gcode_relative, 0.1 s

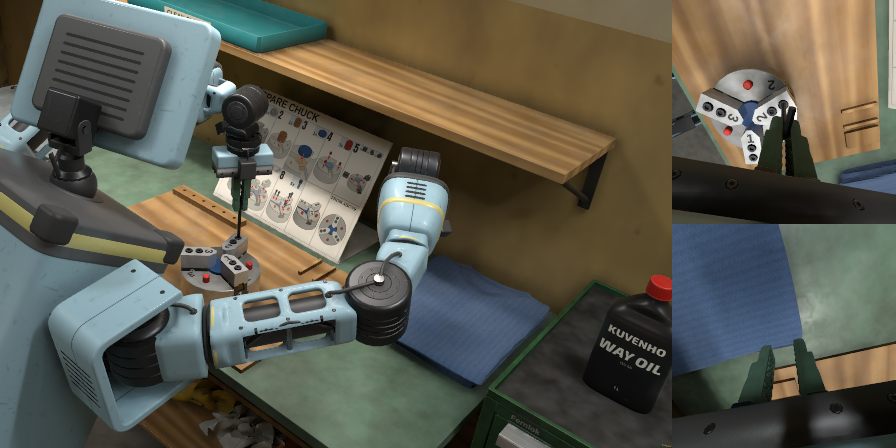R 601 -321 162, 0 -1 -100, -100 0 0, 22. L 498 12 187, -1 0 -100, 89 -46 0, 6. Base. Camera -377 -901 893, 69 52 -50, 65 -75 11

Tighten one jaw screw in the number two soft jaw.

T2 G91 G1 X0.0 Y0.0 Z0.0 A0.0 B0.0 C-1.6 S0.0
